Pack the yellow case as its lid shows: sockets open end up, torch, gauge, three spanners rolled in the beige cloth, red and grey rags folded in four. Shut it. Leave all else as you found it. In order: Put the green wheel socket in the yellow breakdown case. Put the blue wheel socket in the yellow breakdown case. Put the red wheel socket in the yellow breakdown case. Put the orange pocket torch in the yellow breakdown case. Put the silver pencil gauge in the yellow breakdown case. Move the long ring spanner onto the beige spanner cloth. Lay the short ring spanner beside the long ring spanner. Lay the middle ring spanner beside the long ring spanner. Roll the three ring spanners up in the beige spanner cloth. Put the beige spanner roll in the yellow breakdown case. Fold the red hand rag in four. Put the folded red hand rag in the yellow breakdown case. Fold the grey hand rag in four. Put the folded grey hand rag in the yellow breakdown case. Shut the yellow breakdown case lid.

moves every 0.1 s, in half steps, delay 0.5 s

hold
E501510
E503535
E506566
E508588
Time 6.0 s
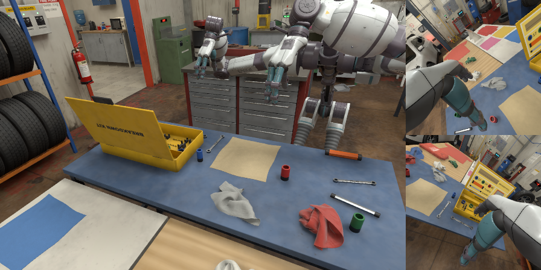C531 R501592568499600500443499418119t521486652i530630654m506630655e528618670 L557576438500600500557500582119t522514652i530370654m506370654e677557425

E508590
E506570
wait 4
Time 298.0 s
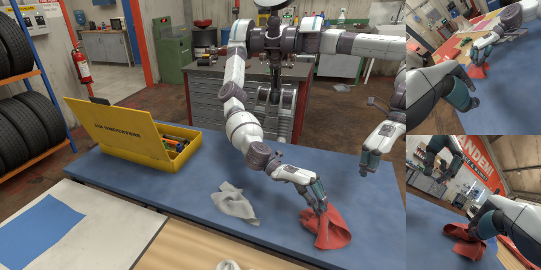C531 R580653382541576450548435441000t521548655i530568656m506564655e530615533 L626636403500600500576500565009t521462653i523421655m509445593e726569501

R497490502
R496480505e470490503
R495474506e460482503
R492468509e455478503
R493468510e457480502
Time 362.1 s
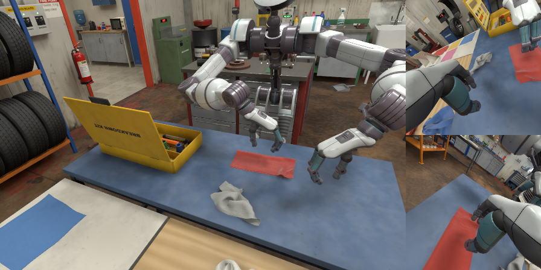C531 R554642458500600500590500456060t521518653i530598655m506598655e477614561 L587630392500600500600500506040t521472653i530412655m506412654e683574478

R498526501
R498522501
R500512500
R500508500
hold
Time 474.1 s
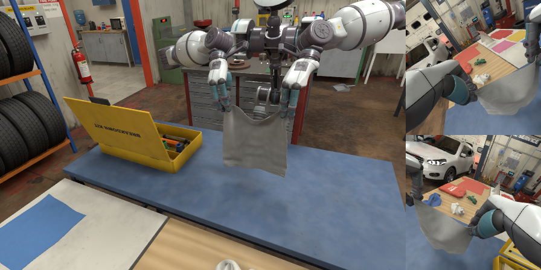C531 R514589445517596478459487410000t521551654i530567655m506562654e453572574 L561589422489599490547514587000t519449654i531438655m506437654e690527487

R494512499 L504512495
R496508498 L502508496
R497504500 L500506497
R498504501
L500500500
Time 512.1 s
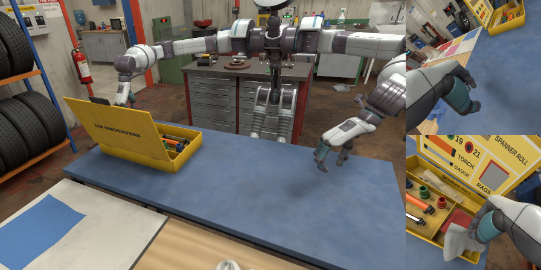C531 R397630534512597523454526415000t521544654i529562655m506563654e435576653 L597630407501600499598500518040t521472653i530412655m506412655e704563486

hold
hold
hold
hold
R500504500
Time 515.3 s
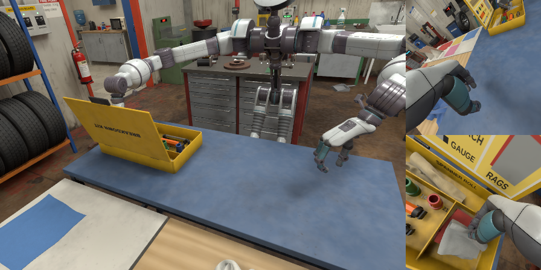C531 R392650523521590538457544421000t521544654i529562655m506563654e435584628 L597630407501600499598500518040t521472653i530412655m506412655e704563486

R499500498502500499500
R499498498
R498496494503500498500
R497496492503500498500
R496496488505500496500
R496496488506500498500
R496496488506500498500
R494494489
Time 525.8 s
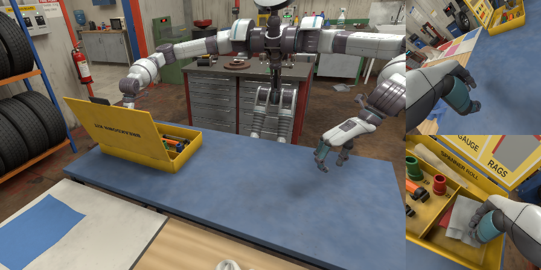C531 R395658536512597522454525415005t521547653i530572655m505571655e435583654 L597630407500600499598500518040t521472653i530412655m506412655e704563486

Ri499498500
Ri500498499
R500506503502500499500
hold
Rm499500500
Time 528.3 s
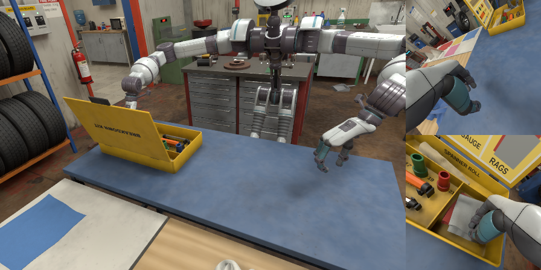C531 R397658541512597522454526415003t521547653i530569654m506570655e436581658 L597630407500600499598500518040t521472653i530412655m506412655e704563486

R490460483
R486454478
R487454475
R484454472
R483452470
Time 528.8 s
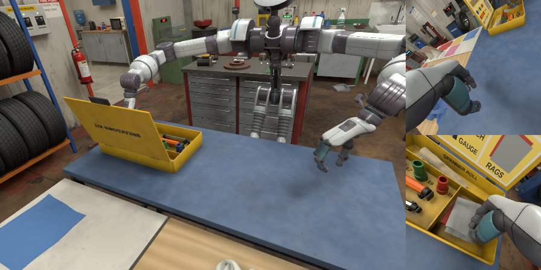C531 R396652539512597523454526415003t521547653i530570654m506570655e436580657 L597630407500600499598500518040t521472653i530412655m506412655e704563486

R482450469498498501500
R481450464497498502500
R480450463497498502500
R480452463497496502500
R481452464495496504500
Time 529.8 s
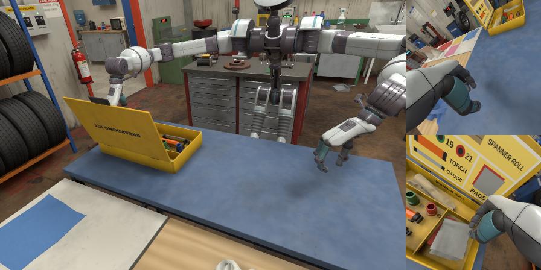C531 R388628525511597520456523413003t521547653i530570654m506570655e434578643 L597630407501600499598500518040t521472653i530412655m506412655e704563486

hold
hold
R504490495498500501500t500497500i500502500m500502499
R507476490494500502500t500493500i500506500m500506499
R513452480488498504500t501490501i500509501m500509500
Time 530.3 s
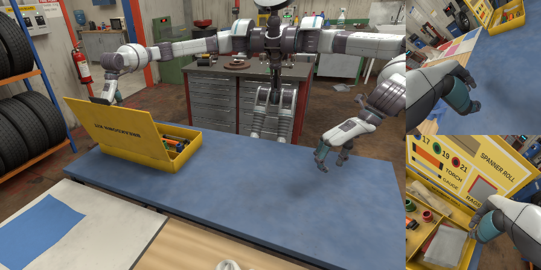C531 R385622520509598519457521412003t521547653i530570654m506570655e434576637 L597630407500600499598500518040t521472653i530412655m506412655e704563486

R515436474485496506500t501489500i500511500m500511500
R519424468483496508500t500489500i500511500m500511500
R522420466482496509500t500490500i500510500m500510500
R521418464482496509500e500482503
R521418464482496509500e499480498
R521418464480496507500e500486500
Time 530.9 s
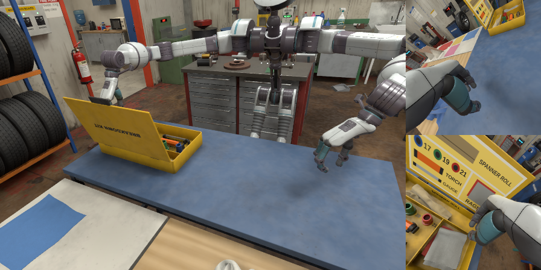C531 R387616517507599513457515411017t521539653i530577655m506577654e434574638 L597630407500600499598500518040t521472653i530412655m506412655e704563486

R521422464480494507500e499488496
R521420464480494507500
R520422460482496509500
R519432451483498508500
R517442442485498506500
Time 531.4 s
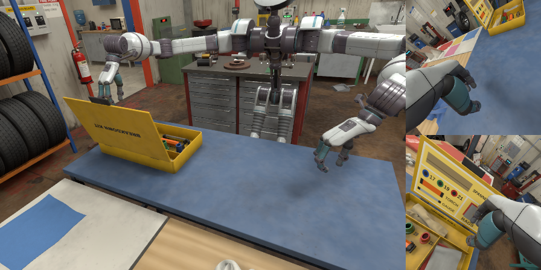C531 R391597509500600499459499409040t521528653i530588655m505588654e434571638 L597630407500600499598500518040t521472653i530412655m506412655e704563486

R514456432486498505500
R512464422488500504500
R511468414488500504500e507486432
R510470416491502504500e510486430
R502478416497504502500e516488418
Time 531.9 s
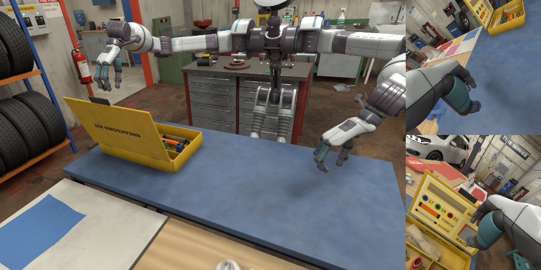C531 R396576496493598481464480409040t521528653i530588655m505589654e434568633 L597630407500600499598500518040t521472653i530412655m506412655e704563486

R497490415504508499500e523482403
R487504415510512497500e530474393
R480514420514514495500e536468391
R482512439514514495500e536474408
R487510462510510497500
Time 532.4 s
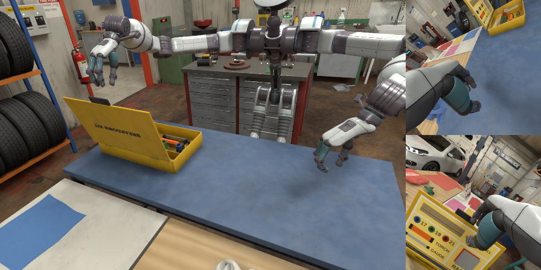C531 R399567478490596473465471411040t521528653i530588655m505589654e435566619 L597630407501600499598500518040t521472653i530412655m506412655e704563486

R494504485
R497500500501502502500
hold
hold
R499502498
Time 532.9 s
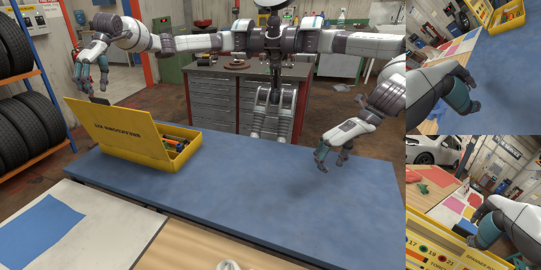C531 R396568458492598482456481412040t521528653i530588655m505589654e443560593 L597631407501600499598500518040t521472653i530412655m506412655e704563486

hold
R500502500t500503500i500497500m500497500
R500506503498498501500t500504500m500499500
R501512504494496502500t500502500i500498500
R502520506491494504500t500501500i500499500m501500500
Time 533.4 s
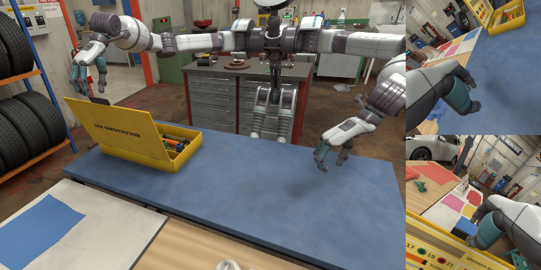C531 R395568457492598484454483413040t521528653i530588655m505589654e445559589 L597630407500600499598500518040t521472653i530412655m506412655e704563486

R503528508489492506500m500498500
R503532508486490505500
R503532508486490505500
R503528508488490504500
R502522506490492503500
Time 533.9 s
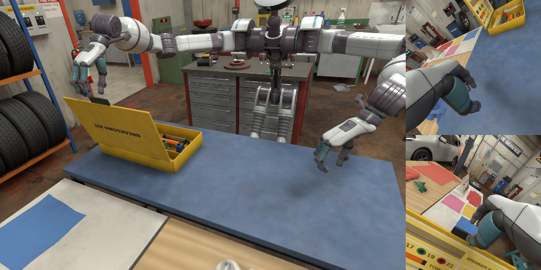C531 R396570457491598482455480413035t521531653i530585655m506587654e443562593 L597630407500600499598500518040t521472653i530412655m506412655e704563486

R501516504492494503500
R501510502
hold
R500502500499500498500
R500500500
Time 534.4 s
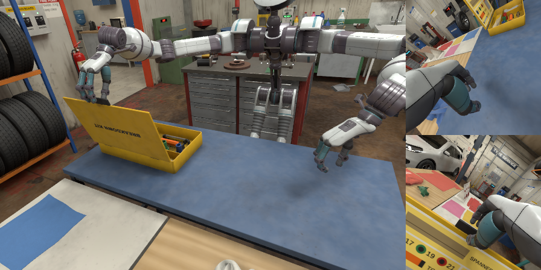C531 R396576458488595472463469412034t521531653i530585655m506585654e440569601 L597630407500600499598500518040t521472653i530412655m506412655e704563486

hold
Rt500503500i500496500m500497500
Rt500505500i500495500m500495500
Rt500505500i500494500
Rt500505500i500494500m500495500
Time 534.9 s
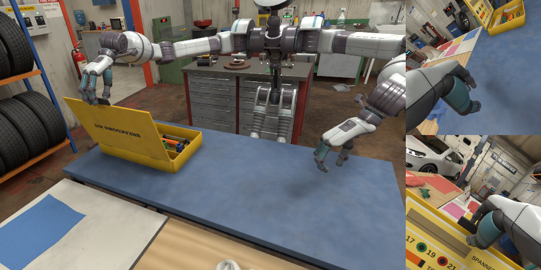C531 R396578458488594468466466412034t521531653i530585655m506585654e439571604 L597630407500600499598500518040t521472653i530412655m506412655e704563486

Rt500504500i500494500m500495500
Rt500504500i500494500m500495500
Rt500504500i500494500m500495500
Rt500505500i500494500m500495500
Rt499505500i500499500m500495500
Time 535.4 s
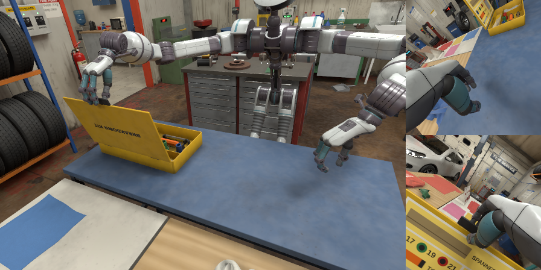C531 R396579458488594468466466413026t522535653i530580655m506581654e439571604 L597630407500600499598500518040t521472653i530412655m506412655e704563486

Rt499500500m500495500
Rm500495500
Rt500499499i500499499m500495500
Rt500505499i500496499m500500499
Rt501509498i500494498m500500499
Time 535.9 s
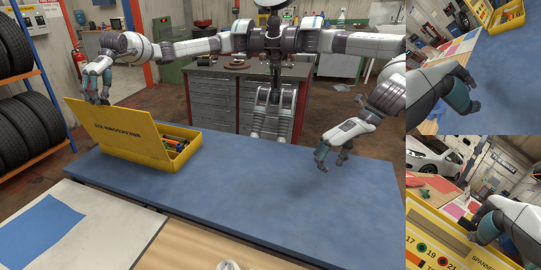C531 R396578458488594468466466413013t522540654i530573655m506574654e439571604 L597630407500600499598500518040t521472653i530412655m506412655e704563486

Rt501512497i500493498m500499498
Rt501512497i500493498
Rm501497499
hold
Rt500510497
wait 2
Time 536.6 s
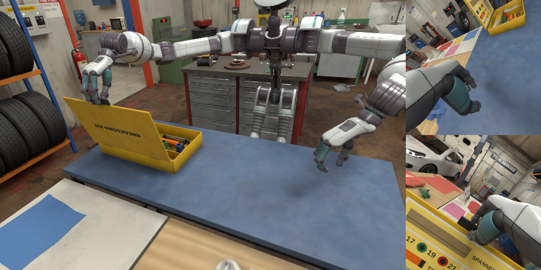C531 R396579458488594468466466412008t522542653i530572655m506569654e439571604 L597630407500600499598500518040t521472653i530412655m506412655e704563486

R504498509498500501500
R512496519497500502500
R517492530492502503500e486504545
R520492537492502503500e486502558
R525492547491502504500
R527494553490502503500
R530496557488502504500
R533498561488502504500
R533502565488502504500
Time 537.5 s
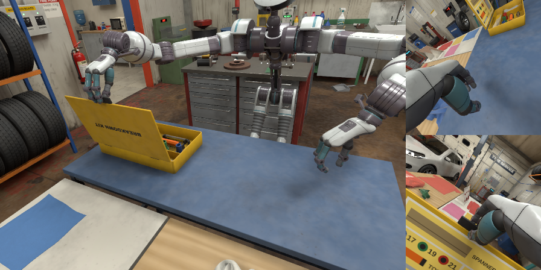C531 R398578462486593466465463414007t521543653i530572655m506569654e437572612 L597630407500600499598500518040t521472653i530412655m506412655e704563486

R534506567488502504500
R534510567488504504500e498500588
R534514567488504504500
R534518567489502506500t502508498i499494498m500496498
R533522565489502506500
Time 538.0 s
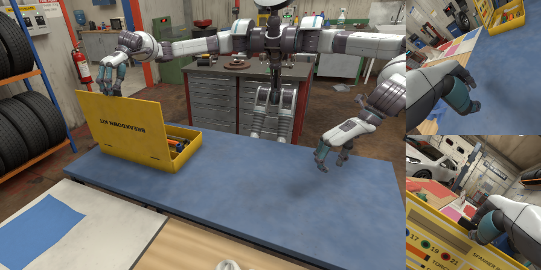C531 R405576475482589458465454418006t521544653i530571655m506569654e434574628 L597630407500600499598500518040t521472653i530412655m506412655e704563486

R534524562488504504500
R531528562488504504500
R531532562489504506500
R531536559489504506500
R530540557489502506500
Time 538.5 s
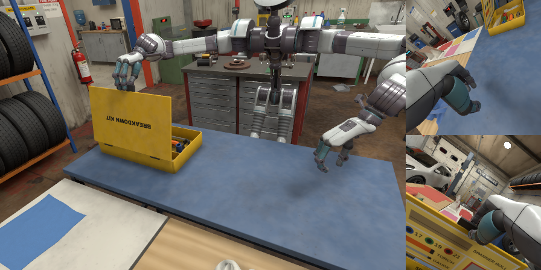C531 R415579493475582449465443425005t521544653i530570654m506569654e435575655 L597630407500600499598500518040t521472653i530412655m506412655e704563486

R529542556489502506500
R528546554489502506500
R527548553488502504500i500497499
R527552550489502506500
R526554548489500506500
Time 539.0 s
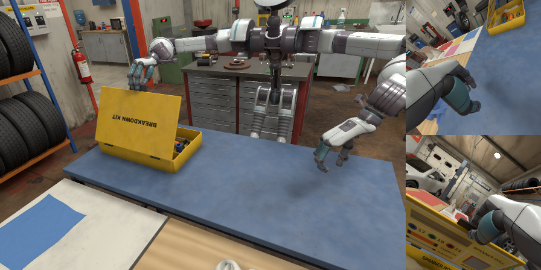C531 R422585507470576442466434433004t522544653i529569654m506569654e438574671 L597630407500600499598500518040t521472653i530412655m506412655e704563486

R523556545489500506500
R522558543489500506500
R521558539489500506500
R519558536489500506500
R515558531489500506500
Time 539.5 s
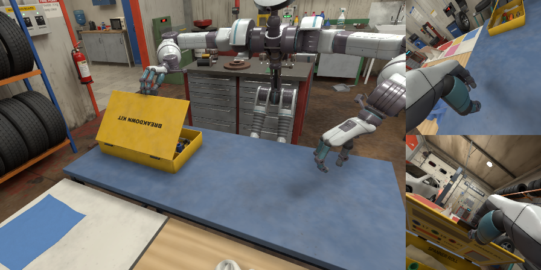C531 R429597520465567435468426441004t522544653i529568654m506569654e442568685 L597630407500600499598500518040t521472653i530412655m506412655e704563486

R515556526491500504500
R512554523492500503500
R511552522492500503500
R510550520492500503500
R509544516494500505500
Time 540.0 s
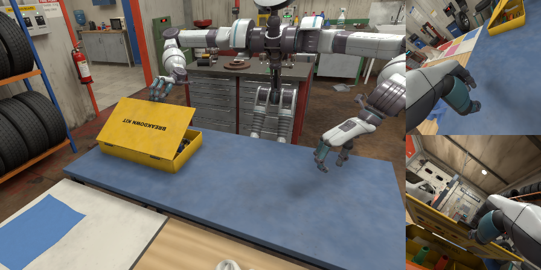C531 R435613531461557428473418449004t522544653i529568654m506569654e445566690 L597630407500600499598500518040t521472653i530412655m506412655e704563486

R507536512495500504500
R504530509494502502500
R504518505
R502506503500500500500
hold
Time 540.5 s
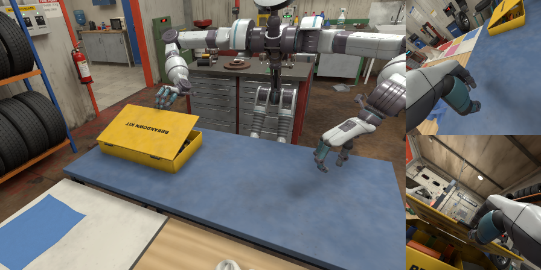C531 R438625536460551424476414455005t522543653i529568654m506569654e444569689 L597630407500600499598500518040t521472653i530412655m506412655e704563486

hold
R502510503498500501500t500509497i500498499
R503522508497500502500
R504534509494500502500
R503536508494500502500
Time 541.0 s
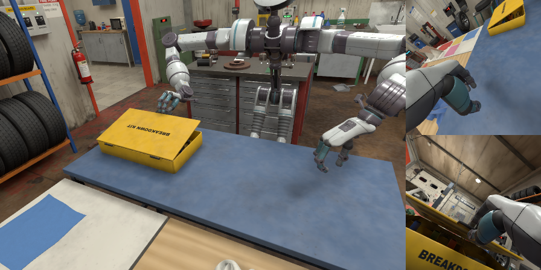C531 R438631537459547422478412459005t522543653i529568654m506569654e443573687 L597630407501600499598500518040t521472653i530412655m506412655e704563486

R503536508494500502500
R505534506495502504500
R504532505497502502500
R504528505497500502500e496516485
R501524504
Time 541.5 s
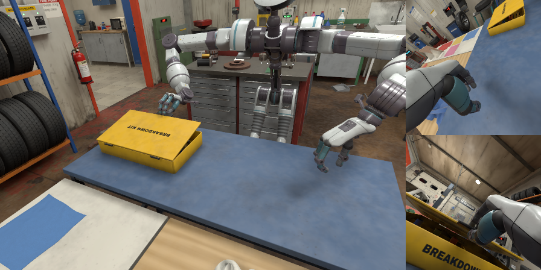C531 R439635538458545421479410461005t522543653i530569654m506569654e443575686 L597630407500600499598500518040t521472653i530412655m506412655e704563486

R501520504497500500500
R502520503497500500500
R501518502
Rt500506498i500494498
R500512500
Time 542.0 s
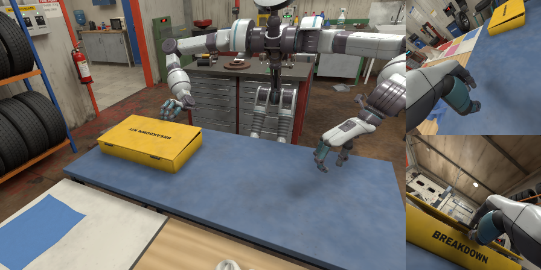C531 R440644539457540419482408465006t522543653i530570654m506570654e442581682 L597630407501600499598500518040t521472653i530412655m506412655e704563486

hold
hold
Rt500509498i500492498m500491496
R499510498t501517495i500487496m500488495
Rt502523492i499483494m501486493
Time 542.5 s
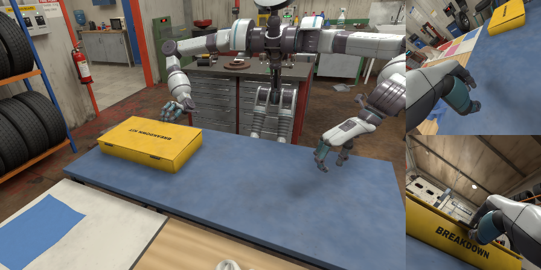C531 R440646540457537418483407468006t522545652i530572655m506572655e442584680 L597630407500600499598500518040t521472653i530412655m506412655e704563486

R498512501m501486493
R500512500
R499514498
hold
hold
hold
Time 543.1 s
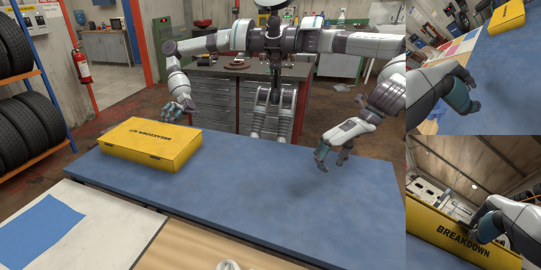C531 R440647540457537418483407468005t522546653i529571655m506572655e442584680 L597630407500600499598500518040t521472653i530412655m506412655e704563486

R497512500
R497514500
R497516500
R497518500
hold
Rt503523490i500482492m501489495
hold
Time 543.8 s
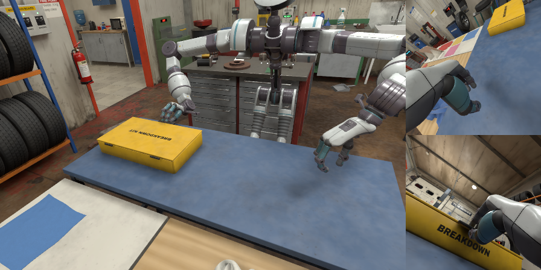C531 R440648540456536418483407468005t521546653i529571655m506572655e442585680 L597630407500600499598500518040t521472653i530412655m506412655e704563486

hold
R499510498
R499504498
R499500498
R499496498503500498500
R499494498
R500494500
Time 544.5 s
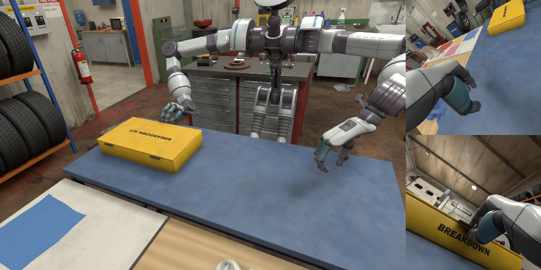C531 R440648540456536417484407468005t522548652i529572655m506573655e442585679 L597630407500600499598500518040t521472653i530412655m506412655e704563486

Rt503525490i500484494m500491496
hold
hold
Rt501513496i500493498m500496499
Rt500501500i499500500m501500500
